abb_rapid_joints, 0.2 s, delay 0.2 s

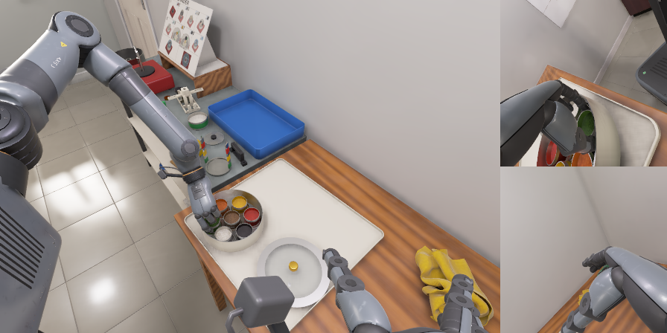R joints 28 66 -4 127 -128 61 -73, 563 -125 1260, 49 76 -43, 84 -55 -1, 96, tips 17 -13 122, 29 106 123, 6 107 125, -18 107 121. L joints 71 95 -114 121 146 -19 -113, 375 290 848, 25 -3 -97, -2 100 -3, 29, tips 17 -14 124, 26 -74 125, 6 -45 63, -14 -43 56. Torso joints 725. Base. Camera 411 -214 1543, 13 70 -70, 97 -23 -5
T_ROB_R: MoveAbsJ [28.3,66.1,-3.6,126.6,-128.1,61.3,-72.7], vmax, fine, tool0;
T_ROB_R: g_MoveTo 96.0;
T_ROB_R: Set_thumb [16.8,-12.7,121.9];
T_ROB_R: Set_index [29.1,106.0,123.5];
T_ROB_R: Set_middle [5.6,107.0,124.6];
T_ROB_R: Set_ring [-18.0,106.8,121.1];
T_ROB_L: MoveAbsJ [70.8,95.4,-113.6,121.4,146.0,-19.0,-113.2], vmax, fine, tool0;
T_ROB_L: g_MoveTo 29.3;
T_ROB_L: Set_thumb [16.8,-13.8,123.6];
T_ROB_L: Set_index [26.0,-74.3,125.4];
T_ROB_L: Set_middle [5.6,-44.9,63.4];
T_ROB_L: Set_ring [-13.6,-43.1,56.0];
Set_torso [725.0];
Set_base [0.0,0.0,0.0];

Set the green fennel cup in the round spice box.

T_ROB_L: MoveAbsJ [70.6,95.0,-113.6,121.1,145.9,-19.1,-113.1], vmax, fine, tool0;
T_ROB_L: g_MoveTo 37.4;
T_ROB_L: Set_thumb [16.7,-7.8,123.6];
T_ROB_L: Set_index [27.1,-82.3,125.3];
T_ROB_L: Set_middle [5.6,-44.9,65.4];
T_ROB_L: Set_ring [-13.6,-42.1,58.0];
Set_base [-0.2,0.0,0.0];
